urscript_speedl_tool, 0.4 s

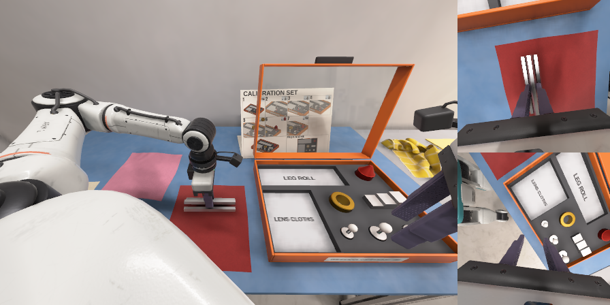R 322 283 128, 0 100 0, 64 0 77, 52. L -63 447 285, 0 100 0, -1 0 -100, 17. Base. Head 40 40. Camera 481, 0 64 77, 100 0 0

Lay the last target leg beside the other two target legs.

speedl(in_tool([0.000, 0.000, 0.000, 0.00, 0.00, 0.00]), a=5) # right
rq_move(152) # right
speedl(in_tool([0.001, -0.001, 0.003, 0.00, 0.00, 0.00]), a=5) # left
rq_move(191) # left
set_base([0.000, 0.000, 0.000])
set_head([0.00, 0.00])
